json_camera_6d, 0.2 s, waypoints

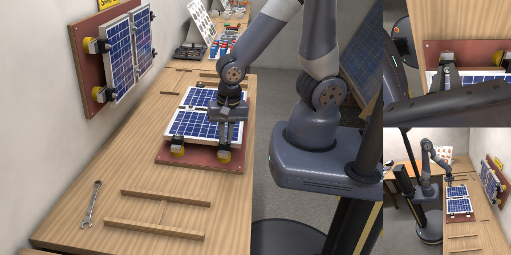R 103 35 931, -1 85 52, -100 4 -8, 12. Base. Camera 604, 1 -86 -52
{"arm": {"position": [0.103, 0.035, 0.931], "rotation": [0.088, 0.518, -0.851, -0.996, 0.041, -0.078], "gripper": 0.012}, "base": [0.000, 0.000, 0.000]}

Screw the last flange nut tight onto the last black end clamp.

{"arm": {"position": [0.103, 0.035, 0.932], "rotation": [0.147, 0.515, -0.844, -0.989, 0.071, -0.129], "gripper": 0.000}, "base": [0.000, 0.000, 0.000]}
